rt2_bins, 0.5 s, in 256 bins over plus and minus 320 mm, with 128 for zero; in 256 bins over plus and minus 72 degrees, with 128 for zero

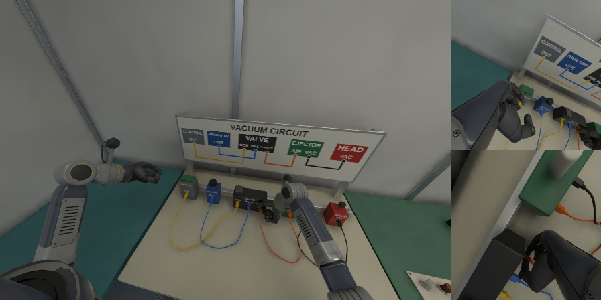R 566 -48 46, 17 80 -57, 3 -59 -81, 2, tips 17 35 106, 18 59 108, 6 45 63, -10 43 56, -22 42 51. L 471 339 274, 25 -78 -58, -83 -48 28, 15, tips 17 -26 106, 17 -68 108, 6 -43 74, -10 -40 66, -21 -39 60. Base. Camera 121 19 682, 80 17 -57, 21 -98 0

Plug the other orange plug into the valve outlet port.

0 124 123 132 128 128 128 216 128 122 129 127 134 129 128 128 130 128 127 129 128 128 129 128 128 128 128 128 128 214 128 128 128 128 128 128 128 128 128 128 128 128 128 128 128 128 128 128
